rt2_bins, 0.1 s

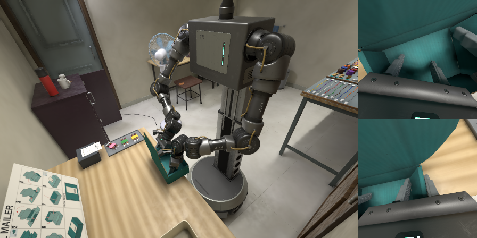R 487 -74 836, 67 -4 -74, -6 -100 0, 36. L 464 52 817, 29 -20 -94, -58 -82 0, 66. Base. Camera 690 583 1584, -41 -69 -60, -83 56 -8

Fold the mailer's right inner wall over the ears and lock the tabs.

0 128 126 128 128 128 128 194 128 128 128 128 128 128 101 128 128 128
